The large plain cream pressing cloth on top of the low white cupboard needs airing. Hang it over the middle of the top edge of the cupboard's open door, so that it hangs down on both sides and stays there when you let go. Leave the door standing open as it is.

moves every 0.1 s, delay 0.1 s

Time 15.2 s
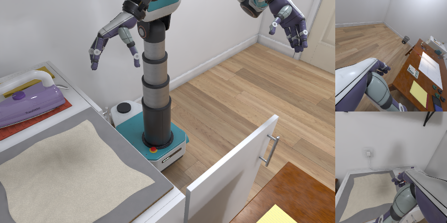C542 R466599408507586449401500486093t515490622i521603619m504605623r487605619l472601598e419523427 L591597440474549417409460505093t515510622i521397619m504395623r487394619l472399598e593611547

hold
R497500499 L501500502
R493501496e493499504 L504500504
R486502492500499500500e487496510 L508499508
R479503488501498501500e482493515 L512499511
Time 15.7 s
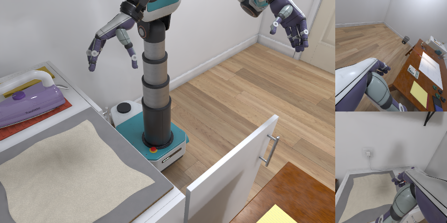C542 R463600406508586449401500485093t515490622i521603619m504605623r487605619l472601598e416522429 L593597442474549417409460505093t515510622i521397619m504395623r487394619l472399598e593611549

R470505484501498501500e473495520 L514499513
R462506479501498501500e467499525 L514499514
R458507476501497501500e470495528 L512500512
R456508475501497501500e476492528 L508500508
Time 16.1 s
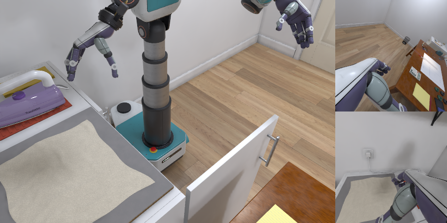C542 R448603396509587452402500481093t515490622i521603619m504605623r487605619l472602598e403520439 L599597448474549417409460505093t515510622i521397619m504395623r487394619l472398598e595610557

R455507475501498501500e483489526 L505499504
R454507474501498501500
R456508476502497502500
R460510480502495502500 L500500501
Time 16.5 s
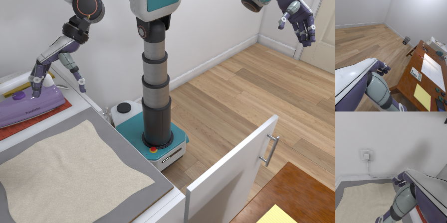C542 R428607385510588454403499476093t515490622i521603619m504605623r487605619l472602598e397516449 L600597449474549417409460505093t515510622i521397619m504395623r487394619l472398598e595610558

R467511484502494502500
R474513490503492503500
R482517496505490503500
R490520503506488503500
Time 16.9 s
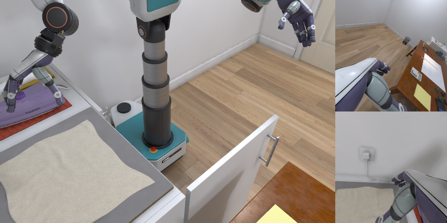C542 R417614380512591461407497464093t515490622i521603619m504605623r487605619l472602598e396515451 L600597449474549417409460505093t515510622i521397619m504395623r487394619l472398598e595610558

R496522508506487504500
R500523511507486504500
R502524512507485504500
R501525512506485504500
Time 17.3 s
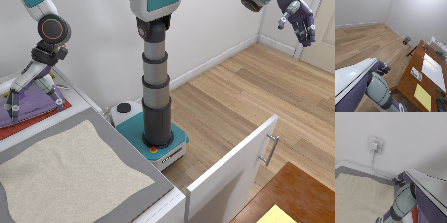C542 R416624384514595473417496444093t515490622i521603619m504605623r487605619l472602598e396517449 L600597449474549417409460505093t515510622i521397619m504395623r487394619l472398598e595610558

R500526510506488503500
R498528507505490503500
R495530504503493502500
R493531501502496501500
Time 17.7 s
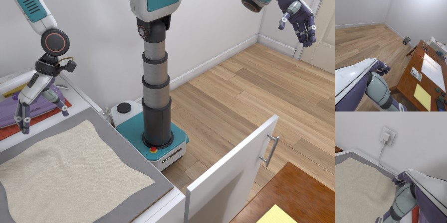C542 R416637388513598483427497431093t515490622i521603619m504605623r487605619l472602598e395524445 L601597449474549417409460505093t515510622i521397619m504395623r487394619l472398598e596610558

R491529500 L499499502
R490527499 L499499500
R492521498 L500500498
R495514499 L500500498
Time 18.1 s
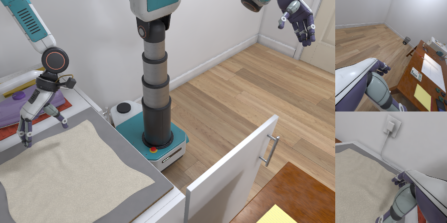C542 R412650387513598484428498430093t515490622i521603619m504605623r487605619l472602598e393534441 L600597449474549417409460505093t515510622i521397619m504395623r487394619l472398598e595610558

R497506500
hold
hold
hold
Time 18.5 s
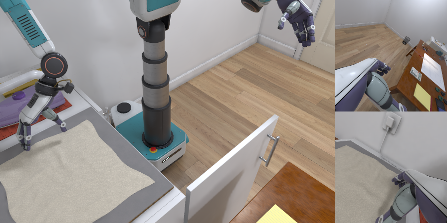C542 R410651387513598483428498431093t515490622i521603619m504605623r487605619l472602598e392535441 L600597449474549417409460505093t515510622i521397619m504395623r487394619l472398598e595610558

R502500499 L501500501
hold
R500500500
R500502500
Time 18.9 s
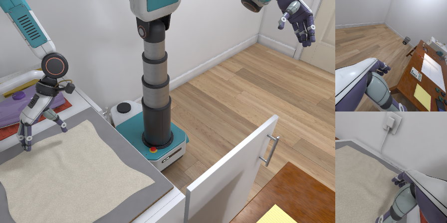C542 R411651387513598483428498430093t515490622i521603619m504605623r487605619l472602598e392536441 L600597449474549417409460505093t515510622i521397619m504395623r487394619l472398598e595610558

R500504500500499500500
R500505500
R500505500 L500499501
R500505501
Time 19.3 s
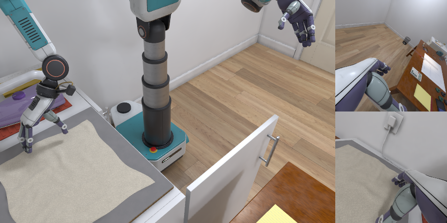C542 R411654387513598484429498430093t515490622i521603619m504605623r487605619l472602598e392538440 L600597449474549417409460505093t515510622i521397619m504395623r487394619l472398598e595610558

R500505501
R499506500 L500500500
R499506500
R500505500
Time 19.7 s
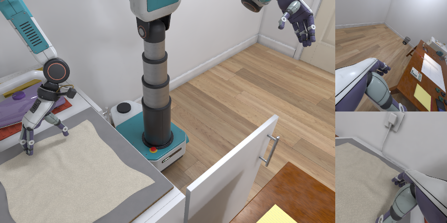C542 R411656387513598484429498430093t515490622i521603619m504605623r487605619l472602598e392540439 L600597449474549417409460505093t515510622i521397619m504395623r487394619l472398598e595610558

R501505500
R500505500
R500505500
R500505501
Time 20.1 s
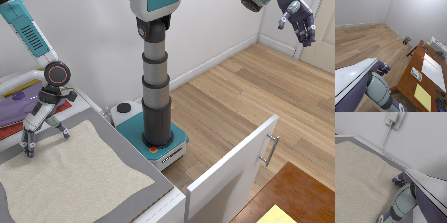C542 R411659387513598484429498430093t515490622i521603619m504605623r487605619l472602598e392543439 L600597449474549417409460505093t515510622i521397619m504395623r487394619l472398598e595610558

R500505501
R500500500
hold
R500500500
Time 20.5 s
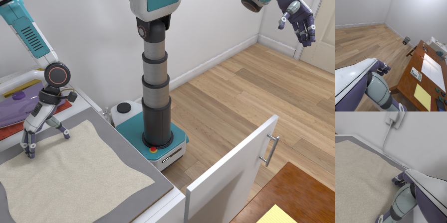C542 R411659387513598484429498430093t515490622i521603619m504605623r488605619l472602598e392543439 L600597449474549417409460505093t515510622i521397619m504395623r487394619l472398598e595610558

hold
hold
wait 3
R500501500t500502500i500499500m500499500r500499500l500499500
R500502500t500505500i500496501m500495500r500495500l500497502
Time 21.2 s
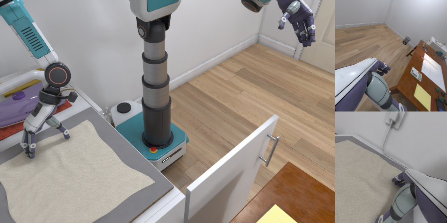C542 R411659387513598484429498430093t515490622i521603619m504605623r488605619l472601599e392543439 L600597449474549417409460505093t515510622i521397619m504395623r487394619l472398598e595610558

hold
Rt500506500m500495500r500495500
R499502500t500506500m500494500r500495500l500498501
Rt500506500m500494500r500495500l500497502
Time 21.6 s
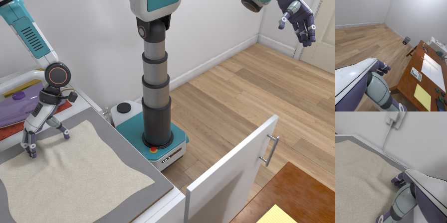C542 R411659387513598484429498430092t515493622i521600620m504601623r488600619l472598600e392543438 L600597449474549417409460505093t515510622i521397619m504395623r487394619l472398598e595610558

R499502500t500506500i500504499m500494500r500495500
Rt500507500m500494500r500495500
Rm500494500r500495500l500497501
Rm500494501r500495500l500496502
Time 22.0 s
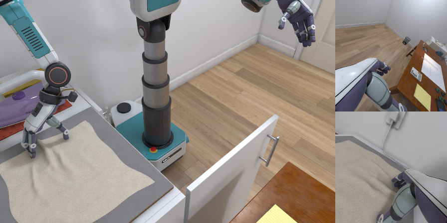C542 R411659387513598484429498430088t516497622i521604619m504595622r488594619l472595602e392543439 L600597449474549417409460505093t515510622i521397619m504395623r487394619l472398598e595610558

Rt499506500m500494500r500495500l500497501
Rm500494500r500495500
R500502500t499505500r500495500l501498501
Rt499505500m500494500r500495500l501496501
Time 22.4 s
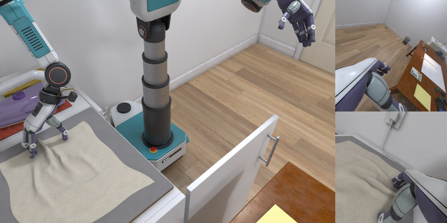C542 R411659387513598484429498430082t516500622i521604619m504591622r488588619l472592603e392543439 L600597449474549417409460505093t515510622i521397619m504395623r487394619l472398598e595610558

Rt499505500m500494500r500495500
Rr500495500l500497501
Rt499505500m500495500r500495500l500501500
R499503500m500495500r500495500
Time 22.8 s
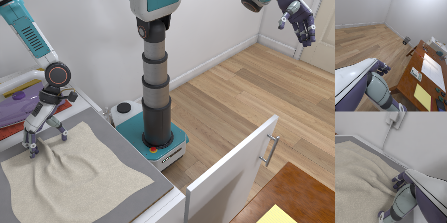C542 R411659387513598484429498430078t516502622i521604619m504587622r488582619l472588604e392543439 L600597449474549417409460505093t515510622i521397619m504395623r487394619l472398598e595610558

Rt499505500r499495500l500499500
Rm500495500r499495500l500497501
R499502500t499505500r500495500
Rt499505500m500495500r500495500l499500500
Rt499505500m500496500r500495500l500498501
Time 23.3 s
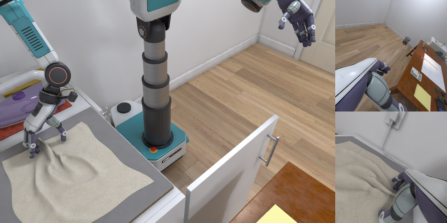C542 R411659387513598484429498430073t516504622i521604619m504582623r488578619l472587605e392543439 L600597449474549417409460505093t515510622i521397619m504395623r487394619l472398598e595610558

R500503501t499505500m500496500r500495500
Rt499505500m500496500r500495500
Rt499506500m500496500r500495500l500497501
Rm500496500r500495500l500496501
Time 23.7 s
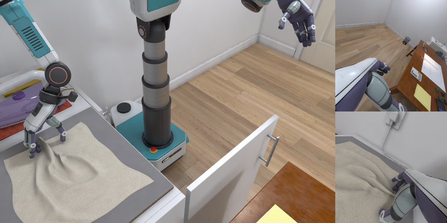C542 R411659387513598484429497430070t516506622i521604619m504578623r488575620l472585606e392543439 L600597449474549417409460505093t515510622i521397619m504395623r487394619l472398598e595610558

Rt499506500m500496500r500494500l500495501
R500503501t499506500m499496500l500495501
Rt499506500m499496500r500493499
Rm500496500r500493499
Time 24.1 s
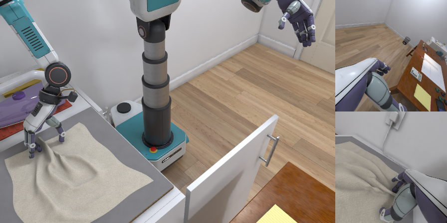C542 R411659387512598483429497430064t516510622i521604619m504574623r488573620l472579607e392543439 L600597449474549417409460505093t515510622i521397619m504395623r487394619l472398598e595610558

Rt499505500m500496500r500493499l500496501
R500502501t499505500m500495500r500495500l500493501
Rt499506500r500495500
R501503501m500495500r500495500
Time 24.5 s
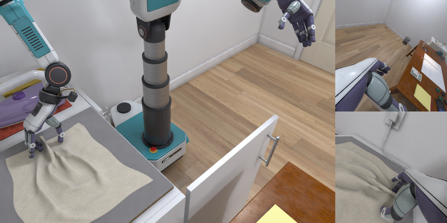C542 R411659387512598483429497430059t515514622i521604619m504572623r488566619l472573608e392543439 L600597449474549417409460505093t515510622i521397619m504395623r487394619l472398598e595610558

R501503501t500504500m500494500r500495500l500498500
Rr500495500
Rt500504499m500493499r500495500l500499500
R502503502t500505499m500493499r500494500l500497500
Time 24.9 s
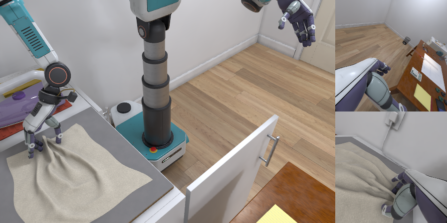C542 R411658386512598483429496430054t515518622i521604619m504570624r488560620l472570608e392543439 L600597449474549417409460505093t515510622i521397619m504395623r487394619l472398598e595610558

Rt500505500m500493499r500494500
Rt500504500m500494499r500494500
Rt500504500m500495500r500498499
Rt500504500m500496500l500496500
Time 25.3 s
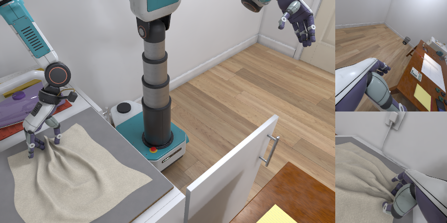C542 R411658386512598483429496430045t515523622i521604619m504562623r488557621l472568608e392543439 L600597449474549417409460505093t515510622i521397619m504395623r487394619l472398598e595610558

Rt500504500m500496500l500494500
Rt500504500m500495500l500493500
Rt500504500m500495500l500493499
Rt500504500m500499500l500493499
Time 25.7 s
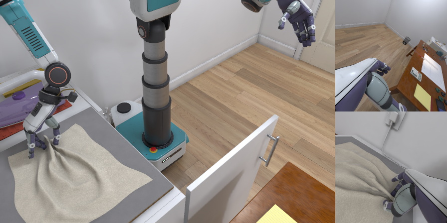C542 R411658386512598483429497430039t515528622i521604619m504559623r488557620l472561608e392543439 L600597449474549417409460505093t515510622i521397619m504395623r487394619l472398598e595610558

Rt500504500m500501499l500494499
Rt500504500l500498500
Rt500504500
Rt499504500l500499500
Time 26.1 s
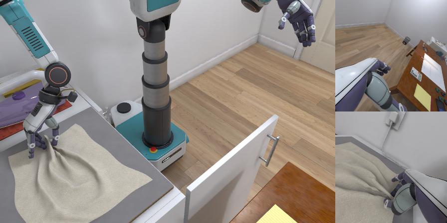C542 R411659386512598483429497430034t516532622i521604619m504560622r488556619l472555607e392543439 L600597449474549417409460505093t515510622i521397619m504395623r487394619l472398598e595610558

Rt499504500m500501500l500496499
Rl500495499
Rt500503500
Rt500504500
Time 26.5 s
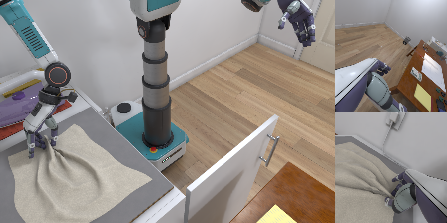C542 R411659387512598483429497430031t515536622i521604619m504560622r488557619l472551606e392543439 L600597449474549417409460505093t515510622i521397619m504395623r487394619l472398598e595610558

R500500500500500500500m500501501
R500499501t500504500
R500498501500500499500t500504500
R500497501t500504500
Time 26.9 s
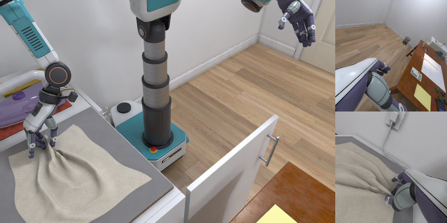C542 R411658387512598484429497430028t515540622i521604619m504561623r488556619l472550606e392542439 L600597449474549417409460505093t515510622i521397619m504395623r487394619l472398598e595610558

R500496500t500504500
R500497500t500504500
Rt500504500
hold
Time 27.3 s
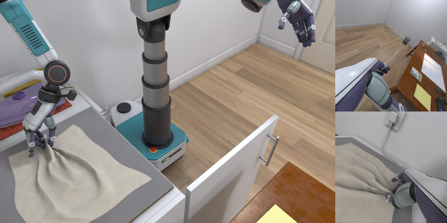C542 R411657387513598484429497430023t515544622i521604619m504561623r488556619l472550606e392541439 L600597449474549417409460505093t515510622i521397619m504395623r487394619l472398598e595610558

Rt500502498i500498501m500498499r499508501l499505501
Rt502513493i500491503m500494498r500521500l500524501
Rt504523485i499485503m500491496l501527501
Rt504525483i499484503m501491496
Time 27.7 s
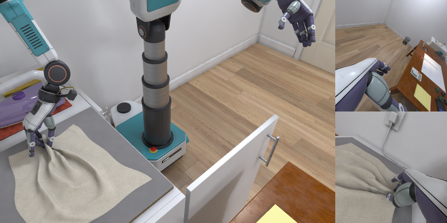C542 R411657387513598484429497430012t516551619i521598621m504559622r487569620l471564608e392541439 L600597449474549417409460505093t515510622i521397619m504395623r487394619l472398598e595610558

Rt502519487i500488502m501491496r500503500
Rt500511494i500491501m501491497r500495499l500499500
Rt498506499m500492498r500495499
Rr500495499
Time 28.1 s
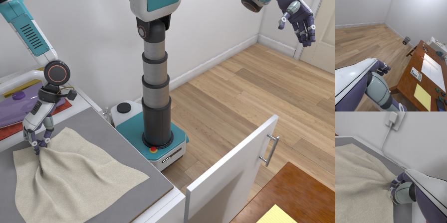C542 R411657387513598484429497430000t521569609i521585623m504554621r488574619l472576607e392541439 L600597449474549417409460505093t515510622i521397619m504395623r487394619l472398598e595610558

Rt498506497i500494501m500493498r500497500l500498500
Rm501493498l500498500
Ri500493500r500498500l500498500
Rm501493497r500497500
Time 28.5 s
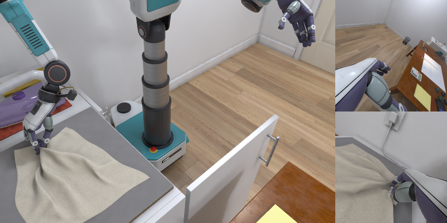C542 R411657387513598484429497430000t520568612i521586623m504552622r488570619l472573607e392541439 L600597449474549417409460505093t515510622i521397619m504395623r487394619l472398598e595610558

Rt499507494
Rm500492496r500498500l500499500
Ri500494501r500498500
Rt498507495
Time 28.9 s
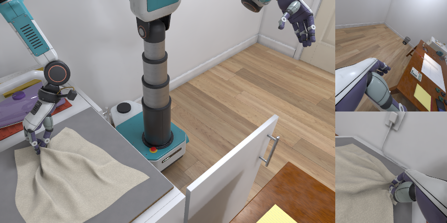C542 R411657387513598484429497430000t521568611i521584623m504549621r488567619l472572607e392541439 L600597449474549417409460505093t515510622i521397619m504395623r487394619l472398598e595610558

Rm501495498l500499500
Ri500493500r500502500
Rt499508494r500503501
R500497500r500502500
